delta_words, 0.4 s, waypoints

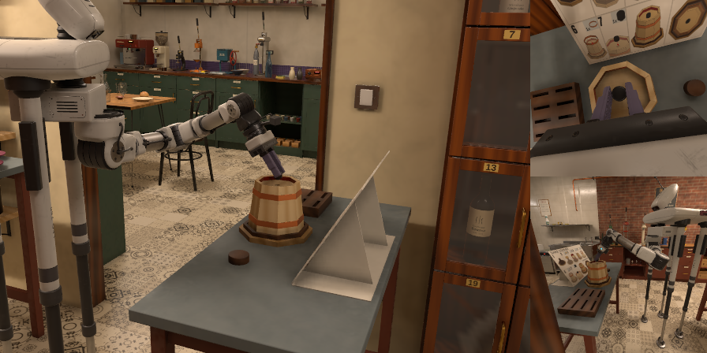R 50 394 1435, 53 82 -20, -37 0 -93, 24. Base. Camera 587, 1 27 96, 100 -3 0

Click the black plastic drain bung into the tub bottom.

R down 15 tipaway 0 close 24 B500500500
